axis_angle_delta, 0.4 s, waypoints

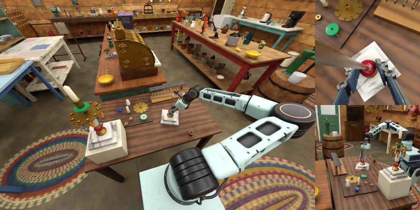R 471 -130 882, 32 32 -89, 71 -70 1, 45. Base. Camera -4 114 1523, 65 -18 -74, -27 -96 0

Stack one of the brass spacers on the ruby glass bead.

position: -0.3 -0.4 0.3; rotation: -0.66 0.64 -0.40 0.2; gripper: 5.7
base: 0.0 0.0 0.0
